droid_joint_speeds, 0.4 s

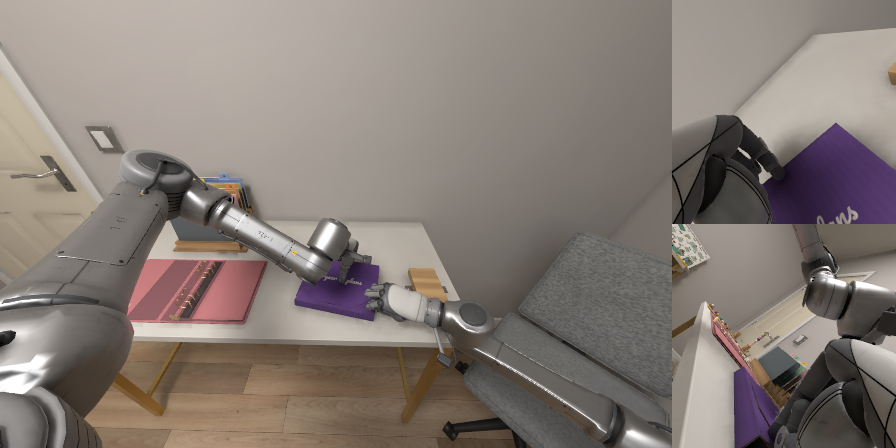R joints 32 45 -57 105 -51 18 81, 511 23 35, 34 64 -69, -8 75 66, 0, tips 23 48 87, 19 47 133, 7 47 80, -10 43 71. L joints 86 52 -105 122 35 -63 105, 617 99 41, 1 0 -100, -100 9 -1, 48, tips 11 -7 135, 16 -94 136, 7 -47 80, -11 -43 71. Torso joints 640. Base. Camera 139 21 555, 79 19 -58, 24 -97 0

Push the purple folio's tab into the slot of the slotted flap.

[0.00, 0.07, 0.08, 0.00, 0.07, 0.09, -0.02, 1.00, 0.000, 0.000, 0.000, -0.002, 0.008, 0.005, 0.000, 0.000, 0.000, 0.000, 0.000, 0.000, 0.15, 0.18, 0.01, 0.14, 0.15, 0.02, -0.08, 0.50, 0.000, 0.000, 0.000, 0.000, -0.002, -0.001, 0.000, 0.000, 0.000, 0.000, 0.000, 0.000, 0.011, 0.000, 0.000, 0.000]
